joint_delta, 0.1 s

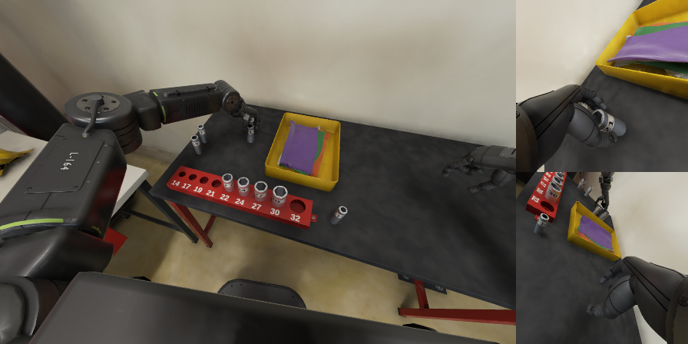R joints 91 98 -80 111 108 -65 -37, 418 -420 177, 10 -10 -99, 70 71 0, 25, tips 12 13 105, 13 66 105, 5 37 62, -8 34 56, -18 33 50. L joints 92 28 -105 67 89 -41 13, 676 116 64, 0 0 -100, -87 49 0, 40, tips 12 -13 104, 20 -66 105, 5 -66 105, -8 -34 56, -18 -33 50. Torso joints 590. Base. Head 8 52. Camera 128 9 503, 61 9 -79, 14 -99 0

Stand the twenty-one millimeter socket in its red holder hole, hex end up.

R500500500500500500500499t500500500i500500500m500500500r500500499l500500500 L500501500502498501502499t500499500i500501500m500501500r500500500l500500500 B500500500 E500500
